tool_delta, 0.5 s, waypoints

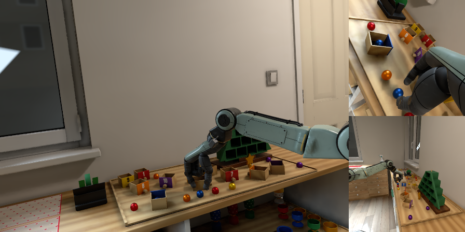R 57 337 828, 0 100 0, -80 0 61, 16, tips 19 32 149, 21 81 151, 8 52 89, -13 48 79. Base. Camera 391, -1 10 99, 100 10 0

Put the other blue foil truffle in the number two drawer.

R500500519500499501500t500500500i500501500m500500499r500500499
